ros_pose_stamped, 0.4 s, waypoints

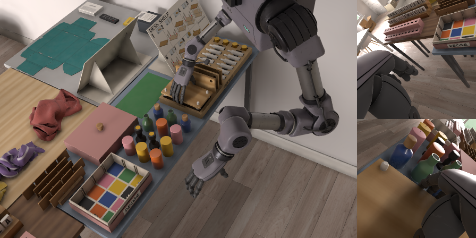R 169 -348 62, 0 0 -100, 81 59 0, 96, tips 16 -17 120, 27 115 119, 5 113 121, -17 113 118, -40 103 103. L 333 301 322, -6 7 -100, -99 13 7, 96, tips 15 12 123, 26 -105 124, 5 -106 125, -16 -106 122, -40 -102 103. Base. Camera 564 931 1377, -17 -65 -75, -93 35 -9
right_pose: {position: {x: 0.1690, y: -0.3478, z: 0.0621}, orientation: {x: -0.451, y: -0.892, z: 0.002, w: 0.002}}
right_gripper: {position: 0.0960}
right_thumb: {thumb_x: 0.0159, thumb_y: -0.0175, thumb_z: 0.1196}
right_index: {index_x: 0.0269, index_y: 0.1146, index_z: 0.1195}
right_middle: {middle_x: 0.0050, middle_y: 0.1134, middle_z: 0.1213}
right_ring: {ring_x: -0.0168, ring_y: 0.1132, ring_z: 0.1185}
right_little: {little_x: -0.0398, little_y: 0.1026, little_z: 0.1027}
left_pose: {position: {x: 0.3333, y: 0.3007, z: 0.3218}, orientation: {x: -0.659, y: 0.751, z: 0.047, w: 0.001}}
left_gripper: {position: 0.0960}
left_thumb: {thumb_x: 0.0150, thumb_y: 0.0120, thumb_z: 0.1231}
left_index: {index_x: 0.0259, index_y: -0.1054, index_z: 0.1244}
left_middle: {middle_x: 0.0050, middle_y: -0.1062, middle_z: 0.1253}
left_ring: {ring_x: -0.0161, ring_y: -0.1063, ring_z: 0.1217}
left_little: {little_x: -0.0397, little_y: -0.1020, little_z: 0.1032}
base: {forward: 0.0000, left: 0.0000, turn_left: 0.000}

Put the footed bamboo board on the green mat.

right_pose: {position: {x: 0.1936, y: -0.3607, z: 0.1061}, orientation: {x: -0.504, y: -0.864, z: 0.002, w: 0.009}}
right_thumb: {thumb_x: 0.0152, thumb_y: -0.0090, thumb_z: 0.1218}
right_index: {index_x: 0.0268, index_y: 0.1073, index_z: 0.1224}
right_middle: {middle_x: 0.0050, middle_y: 0.1085, middle_z: 0.1224}
right_ring: {ring_x: -0.0167, ring_y: 0.1100, ring_z: 0.1199}
right_little: {little_x: -0.0403, little_y: 0.1025, little_z: 0.1027}
left_pose: {position: {x: 0.3334, y: 0.3006, z: 0.3218}, orientation: {x: -0.662, y: 0.748, z: 0.044, w: 0.002}}
left_thumb: {thumb_x: 0.0150, thumb_y: 0.0119, thumb_z: 0.1231}
base: {forward: -0.0001, left: -0.0001, turn_left: 0.000}
